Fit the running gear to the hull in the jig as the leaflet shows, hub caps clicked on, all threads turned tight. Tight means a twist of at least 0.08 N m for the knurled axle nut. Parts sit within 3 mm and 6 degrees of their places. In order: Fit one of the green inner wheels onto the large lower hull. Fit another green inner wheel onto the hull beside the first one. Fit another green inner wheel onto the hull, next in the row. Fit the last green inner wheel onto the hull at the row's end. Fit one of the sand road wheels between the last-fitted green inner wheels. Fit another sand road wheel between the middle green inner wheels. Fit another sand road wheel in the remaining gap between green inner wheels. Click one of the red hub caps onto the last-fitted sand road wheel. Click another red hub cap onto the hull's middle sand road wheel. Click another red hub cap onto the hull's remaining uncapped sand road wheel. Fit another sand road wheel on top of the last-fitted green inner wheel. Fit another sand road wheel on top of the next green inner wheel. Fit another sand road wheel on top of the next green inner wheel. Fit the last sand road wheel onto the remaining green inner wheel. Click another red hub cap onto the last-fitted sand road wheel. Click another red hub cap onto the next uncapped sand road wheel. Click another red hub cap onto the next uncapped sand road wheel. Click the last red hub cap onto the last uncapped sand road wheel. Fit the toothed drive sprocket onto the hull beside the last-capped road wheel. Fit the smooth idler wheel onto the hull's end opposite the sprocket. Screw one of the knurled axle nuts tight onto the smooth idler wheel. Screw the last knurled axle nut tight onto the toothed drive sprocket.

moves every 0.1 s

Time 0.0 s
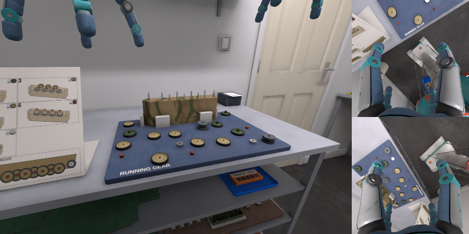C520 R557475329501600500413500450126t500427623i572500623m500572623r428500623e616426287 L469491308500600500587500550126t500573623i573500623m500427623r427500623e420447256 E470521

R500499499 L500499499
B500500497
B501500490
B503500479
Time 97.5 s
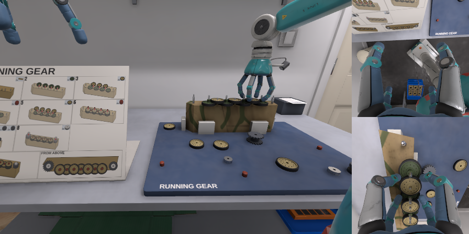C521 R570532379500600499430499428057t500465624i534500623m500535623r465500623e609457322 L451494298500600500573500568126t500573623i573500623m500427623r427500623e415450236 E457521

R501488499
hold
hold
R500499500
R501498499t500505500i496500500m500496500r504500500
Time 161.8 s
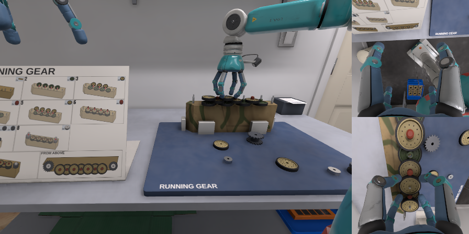C520 R547527380499600499430499429053t500467623i532500623m500533623r467500623e602474333 L451492300500600500574500567126t500573623i573500623m500427623r427500623e414448239 E457521

R491485474
R486491462
R484502456i502500500
R487521462500501500500
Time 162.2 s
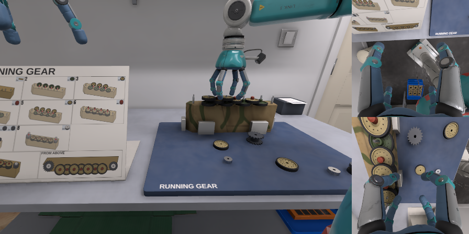C521 R539527362500600500431500428062t500462623i538500623m500538623r462500623e604471330 L451494297500600500573500568126t500573623i573500623m500427623r427500623e415450236 E457521

R491537472
R494546481500500500500
R496548487
R497544490
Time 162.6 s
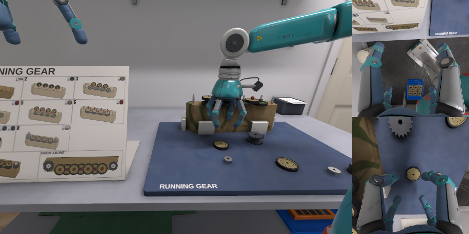C521 R537548355500600499430500428062t500462623i538500623m500538623r462500623e604479331 L451494298500600500573500568126t500573623i573500623m500427623r427500623e415450236 E457521

R498538492
R499528495
R500519497
R500511498
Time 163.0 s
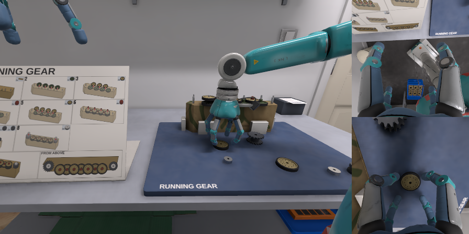C521 R536560353500600499430499428062t500462623i538500623m500538623r462500623e603487331 L451494297500600500573500568126t500573623i573500623m500427623r427500623e415450236 E457521

R500505499
hold
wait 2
R501500500
R503502500
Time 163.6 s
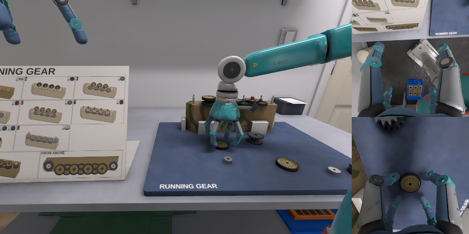C521 R536561353500600500430500428062t500462623i538500623m500538623r462500623e603489331 L451494298500600500573500568126t500573623i573500623m500427623r427500623e415450236 E457521

R503503499
R502504499
R501504500
R500504500
